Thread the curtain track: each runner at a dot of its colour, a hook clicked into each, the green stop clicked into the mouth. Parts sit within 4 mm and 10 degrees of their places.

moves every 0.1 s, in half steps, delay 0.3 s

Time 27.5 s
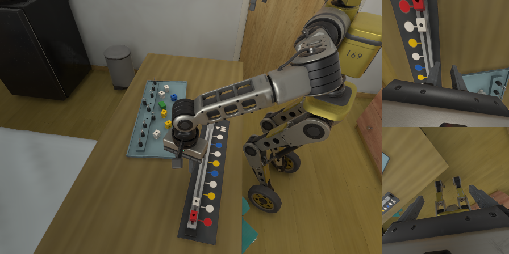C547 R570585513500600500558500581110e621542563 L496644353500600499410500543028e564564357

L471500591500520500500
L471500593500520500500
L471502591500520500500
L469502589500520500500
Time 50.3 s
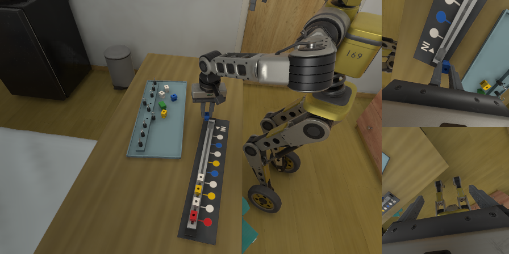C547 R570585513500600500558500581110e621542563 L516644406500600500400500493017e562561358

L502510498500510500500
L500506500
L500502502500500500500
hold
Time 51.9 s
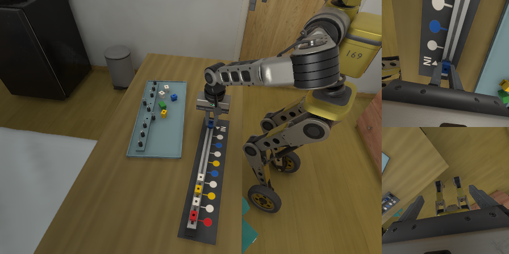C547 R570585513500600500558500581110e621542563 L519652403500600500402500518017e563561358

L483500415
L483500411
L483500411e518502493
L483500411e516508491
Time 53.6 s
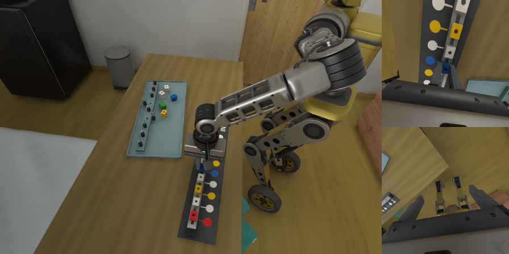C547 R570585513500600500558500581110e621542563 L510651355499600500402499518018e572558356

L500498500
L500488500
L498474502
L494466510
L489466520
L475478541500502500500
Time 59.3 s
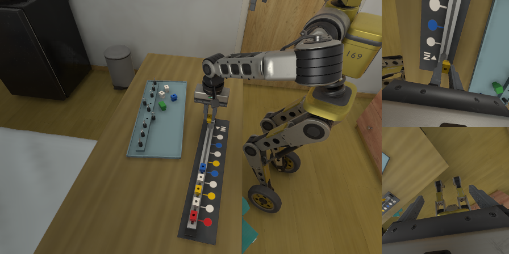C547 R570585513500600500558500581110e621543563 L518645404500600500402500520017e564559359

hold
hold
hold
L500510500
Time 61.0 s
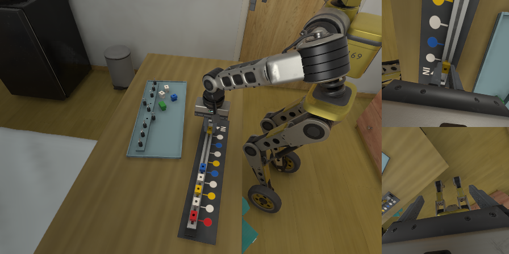C547 R570585513500600500558500581110e621543563 L517652393500600500402500519017e566557359

L485500420
L488500430
L490500450
L493500470
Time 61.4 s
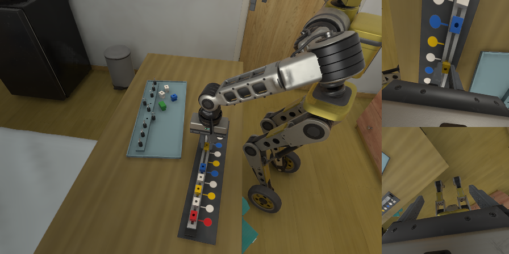C547 R570585513500600500558500581110e621543563 L514652374499600500402499519017e570555357

L498500488
hold
hold
L500500500500500498511
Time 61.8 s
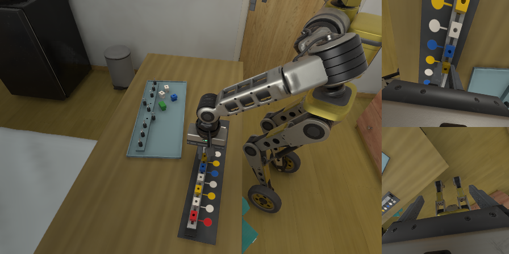C547 R570585513500600500558500581110e621543563 L512652365499600500402499519017e571556357

hold
hold
hold
L500494500
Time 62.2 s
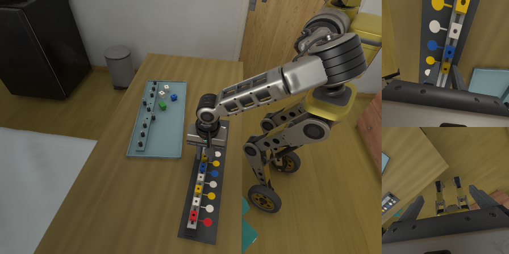C547 R570585513500600500558500581110e621543563 L512651365500600500402500519028e571556357

L500482500
L498470506500498500500
L493464516500494500500
L485472537500492500500
L476486559500490500500
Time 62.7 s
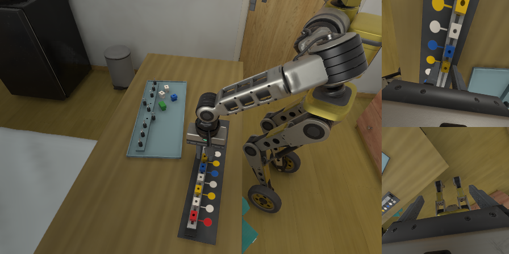C547 R570585513500600500558500581110e621543563 L512650365500600500402500519028e572555357

L467498579500488500500
L463502591500486500500
L461500597500486500500e448548506
L459500599500488500500
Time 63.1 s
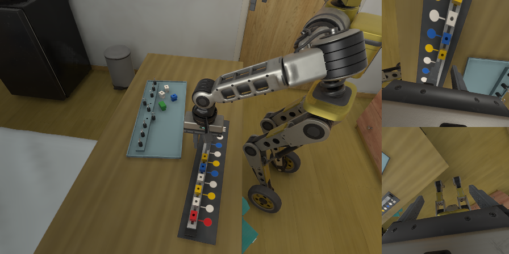C547 R570585513500600500558500581110e621543563 L509644373500600500401500513028e570554358

L457500599500488502500
L457500597500488502500
L459500597502486500500
L459500597502486500500
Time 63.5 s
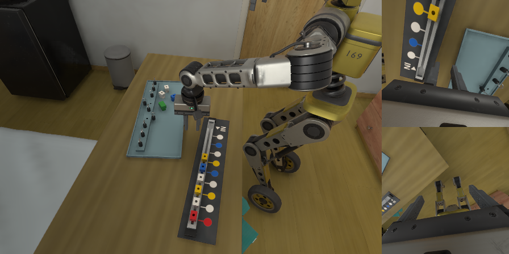C547 R570585513500600500558500581110e621542563 L500644393500600500400500504028e559564360

L457500597500488502500
L459502597500488502500
L459502599500488500500
L461500601500488500500
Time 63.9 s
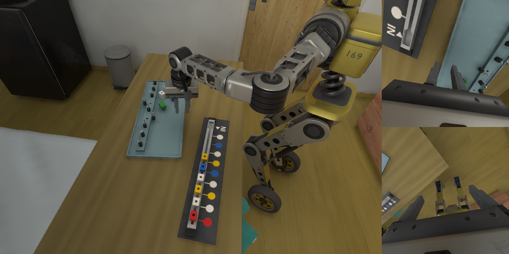C547 R570585513500600500558500581110e621542563 L491644415500600500400501494028e545587367

L461500599500488500500
L461500597500488502500
L465504585500488502500
L472510569500488502500
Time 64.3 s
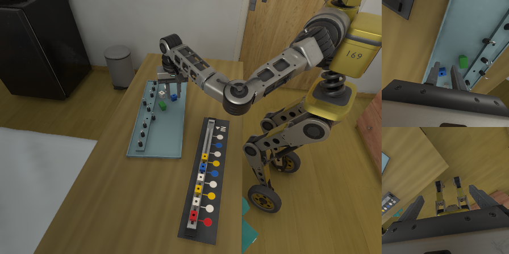C547 R570585513500600500558500581110e621542563 L482644436500600500401501484028e533604387

L481514545500490500500
L489512522500492500500
L496508508
hold
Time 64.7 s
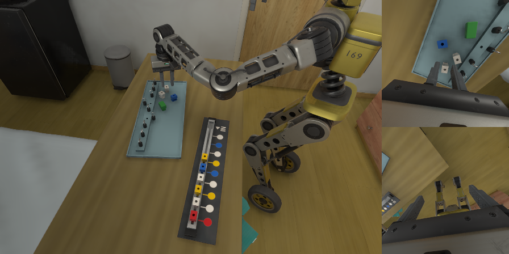C547 R570585513500600500558500581110e621542563 L475645455500600500403500475028e526606406

L500502500
hold
hold
L500512500
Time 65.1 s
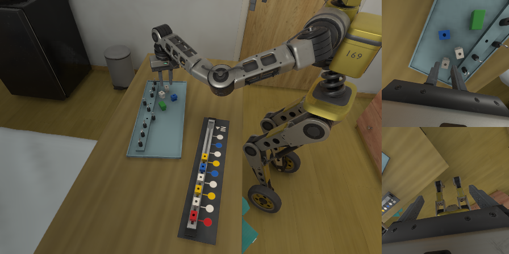C547 R570585513500600500558500581110e621542563 L474647458500600500404500472028e525607410

L500524500
L500526500
L500518500
L500512500
L500508500
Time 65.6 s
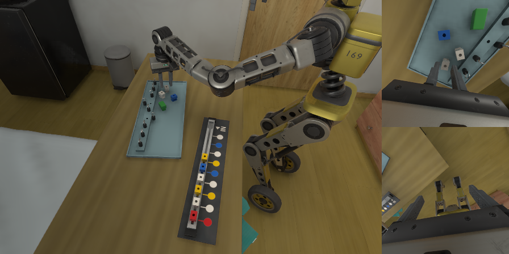C547 R570585513500600500558500581110e621542563 L474649458500600500404500472028e526608410

hold
hold
L500498500500500500472
hold
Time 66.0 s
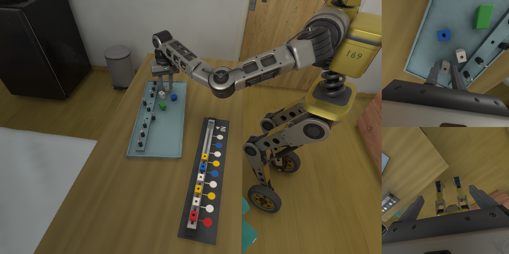C547 R570585513500600500558500581110e621542563 L474652458500600500404500472028e526609410

L500500500
hold
hold
hold
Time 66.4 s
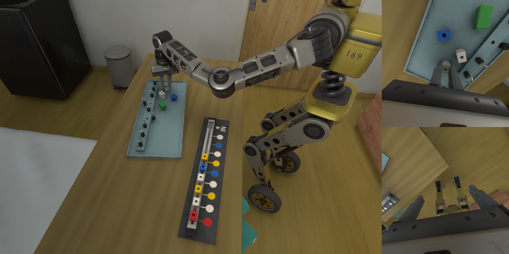C547 R570585513500600500558500581110e621542563 L474652458500600500404500472017e526609410

L500488500
L502474498
L508462492500504500500
L517460479500508500500
L533472461500512500500
L548490442500514500500e521484415
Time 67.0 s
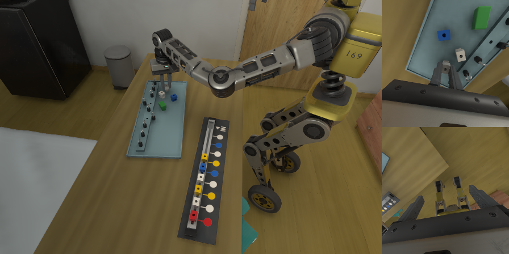C547 R570585513500600500558500581110e621542563 L474650458500600500404500472017e526608409

L560500430500516500500e533476397
L567500422500516498500
L569500420500516498500
L569502420500516498500
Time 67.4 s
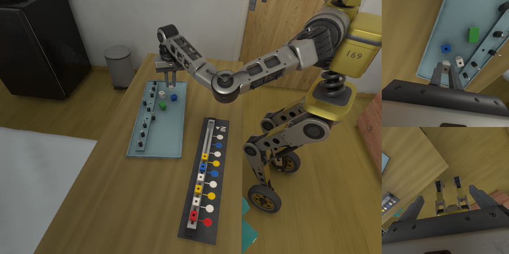C547 R570585513500600500558500581110e621542563 L480644450499600500402499480017e528605398

L569502420502518498500
L569500420500518498500
L567498420500516498500
L567500422500516498500
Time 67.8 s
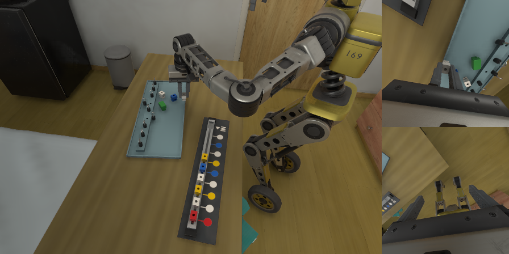C547 R570585513500600500558500581110e621542563 L495644432499600500400499492017e539596375

L564502428500516500500
L554502436500516500500
L538508453500516498500
L523514471500514498500
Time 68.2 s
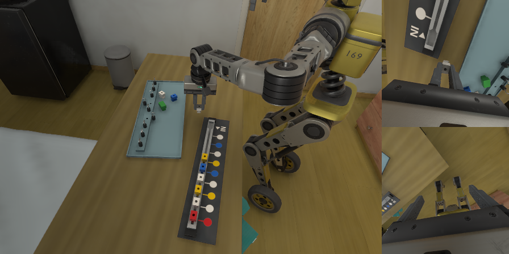C547 R570585513500600500558500581110e621542563 L510644415500600500400500505017e554570361

L510514486500510500500
L502510496
L500506500
hold
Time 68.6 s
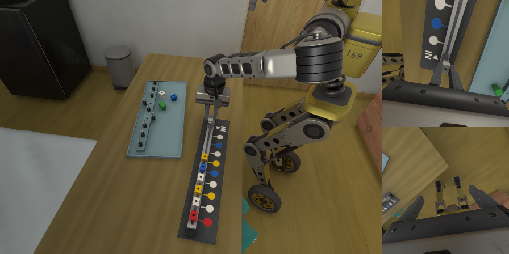C547 R570585513500600500558500581110e621542563 L519646405500600500401500516017e564557359

hold
hold
L500510500
L500518500
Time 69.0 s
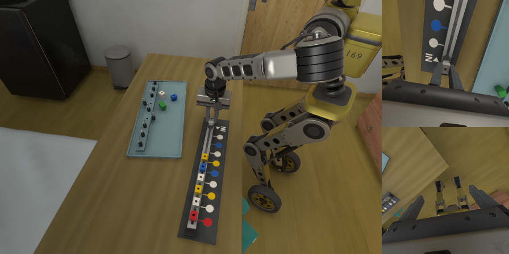C547 R570585513500600500558500581110e621542563 L519647404500600500402500518017e564557359

L500518500
L500514500
L500510500
L500506498
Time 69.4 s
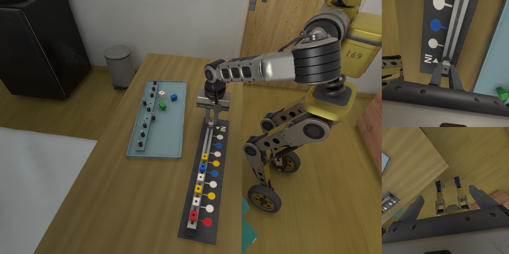C547 R570585513500600500558500581110e621542563 L519650404500600500402500518017e563558359

L498502490
L495500478
L493500458
L490500438
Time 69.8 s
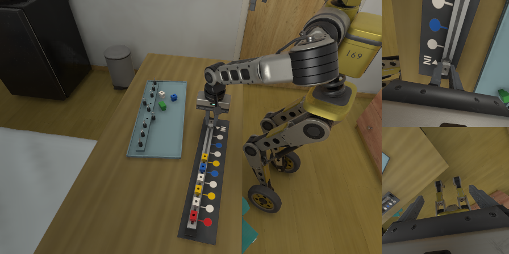C547 R570585513500600500558500581110e621542563 L519652404500600500402500518017e562559359

L485500422
L483500415
L485500420
L488500432
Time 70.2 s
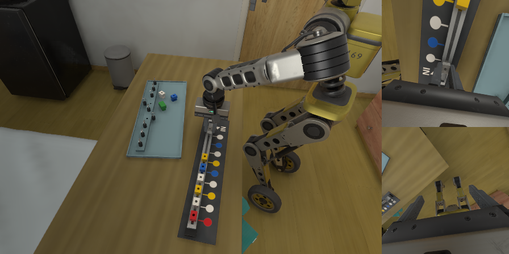C547 R570585513500600500558500581110e621542563 L518652393500600500402500518017e565556359

L490500450
L493500468
L498500486
hold
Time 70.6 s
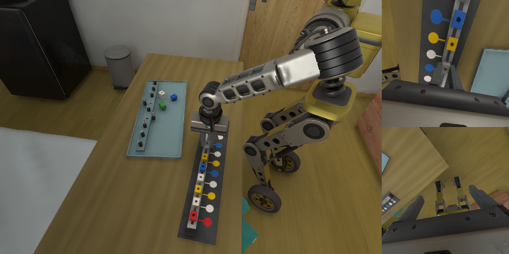C547 R570585513500600500558500581110e621542563 L514652377500600500402500518017e569554358

hold
L500500500500500500511
hold
hold
hold
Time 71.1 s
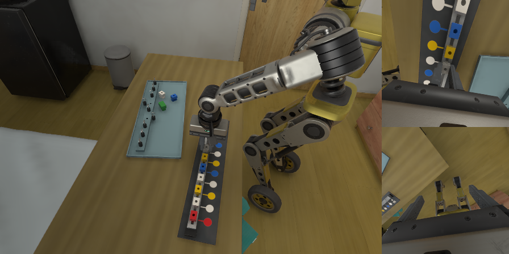C547 R570585513500600500558500581110e621542563 L514652374500600500402500518017e570554358

L500498500
L500486500
L498474502500502500500
L494468512500508500500
L489468524500514500500
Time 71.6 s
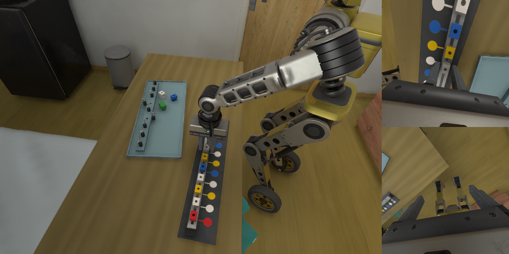C547 R570585513500600500558500581110e621542563 L514651374500600500402500518028e570554358

L479478545500518500500
L470492567500522498500
L463500583500526498500
L457502591500526500500e444560504
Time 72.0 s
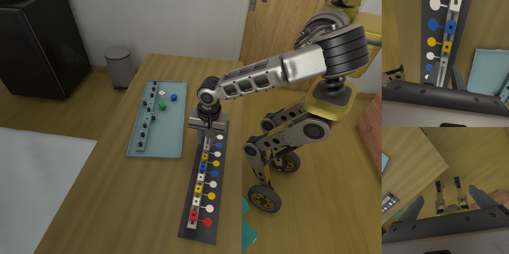C547 R570585513500600500558500581110e621542563 L513645377499600500403499524028e571552358

L457502593500524502500
L455500594500524502500
L455500594500526500500
L457500595500526500500
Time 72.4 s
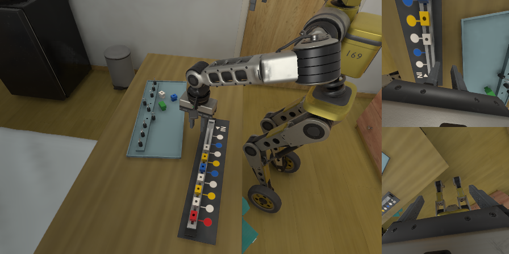C547 R570585513500600500558500581110e621542563 L505644394500600500409500541028e561561359

L457500593500524500500
L457500593500524500500
L457502593500526500500
L461502591500526502500
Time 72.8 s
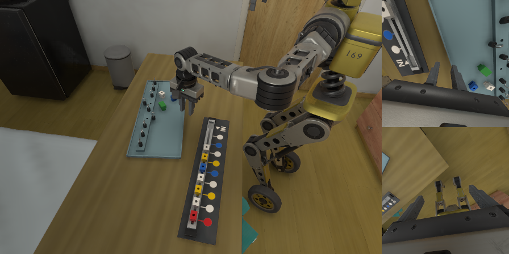C547 R570585513500600500558500581110e621542563 L495644414500600500418500558028e547583365

L468508575500526502500
L476512557500524500500
L485512533500518500500
L492510514500512502500
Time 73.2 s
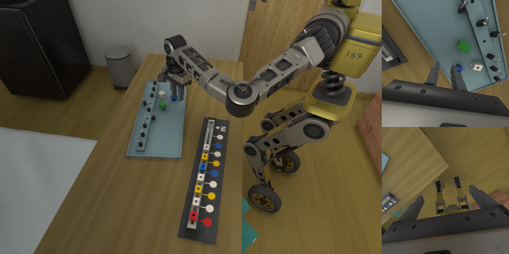C547 R570585513500600500558500581110e621542563 L486644434500600500431500572028e535602383

L498506504
hold
hold
L500514500
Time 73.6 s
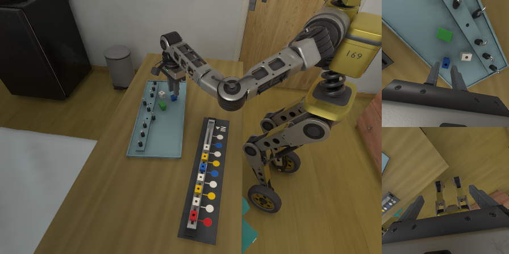C547 R570585513500600500558500581110e621542563 L483646443500600499442500581028e531606391

L500526500
L500526500
L500518500
L500512500
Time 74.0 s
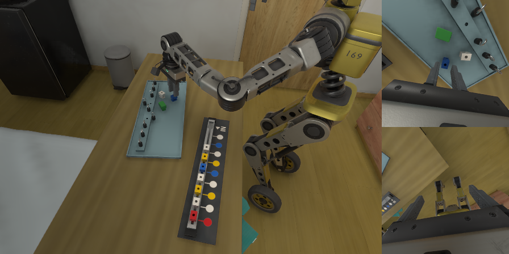C547 R570585513500600500558500581110e621542563 L482648443499600500442500581028e531606391

hold
L500502500
L500502500500500500472
hold
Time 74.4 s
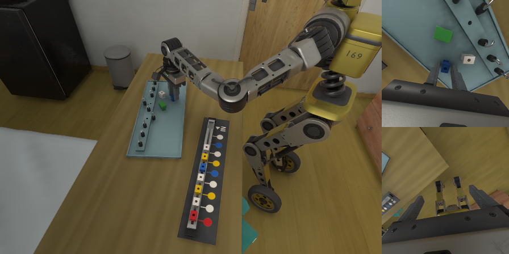C547 R570585513500600500558500581110e621542563 L483652443500600500442500581028e532607391

hold
hold
hold
hold
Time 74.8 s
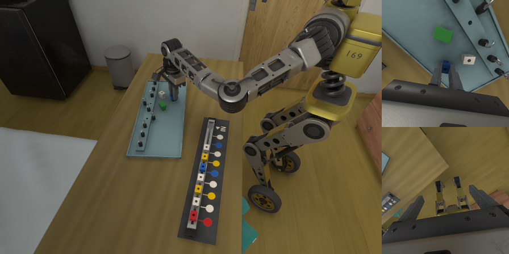C547 R570585513500600500558500581110e621542563 L482652443500600500442500581017e532607391

L500488498
L502474498500498500500
L508462492502492500500
L517460483500486500500
L531472467500478500500
L546490450500472498500
L558498438500470498500
